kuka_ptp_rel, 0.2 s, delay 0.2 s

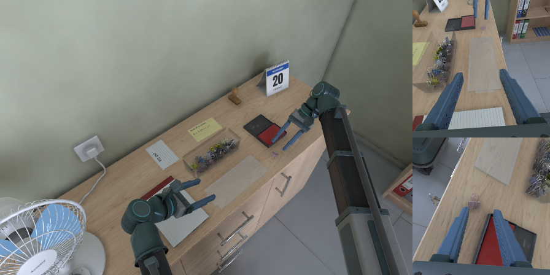R joints 45 140 140 31 -107 29, 567 -514 50, 14 56 -82, 91 26 33, 40. L joints -13 57 80 58 -79 97, 576 -152 121, 0 -86 -52, -100 0 0, 60. Torso joints 556. Camera 275 67 858, 48 -38 -79, -64 -77 -2

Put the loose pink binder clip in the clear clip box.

R: PTP_REL {A1 -0.21, A2 -1.1, A3 -1.1, A4 -0.42, A5 0.31, A6 0.03}
